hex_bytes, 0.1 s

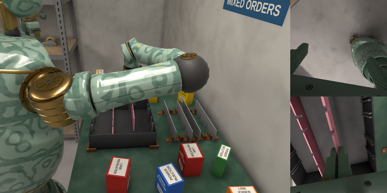R -31 431 707, 0 100 0, 99 0 11, 2. L -554 326 1055, 0 100 0, 75 0 -66, 110. Base. Camera 558, 2 49 87, 100 -5 0

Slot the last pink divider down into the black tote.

801801837800800800FFF800800800800800800000800800800
